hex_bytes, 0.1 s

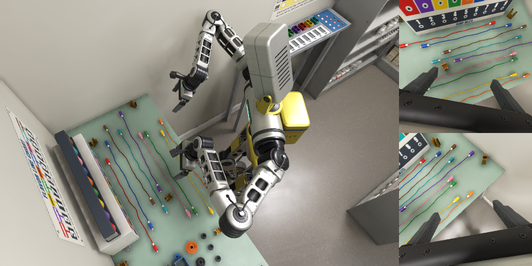R -64 1047 753, -50 87 -3, -5 0 100, 110. L -47 1048 424, -50 87 -2, -5 0 100, 110. Base. Camera 1277, 4 88 48, 100 -5 0

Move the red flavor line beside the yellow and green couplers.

800800800800800800000800800800800800800000929807846
